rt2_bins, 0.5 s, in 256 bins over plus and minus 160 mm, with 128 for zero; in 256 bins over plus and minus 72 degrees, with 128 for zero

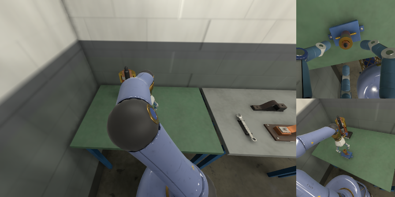R 433 183 164, -1 0 -100, -71 -70 0, 69, tips 0 -43 146, 37 20 147, -37 22 147. Base. Camera 20 155 724, 68 3 -73, 4 -100 0

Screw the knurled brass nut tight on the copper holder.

0 128 127 149 128 128 128 130 128 128 128 128 128 128 128 127 128 128 128 128
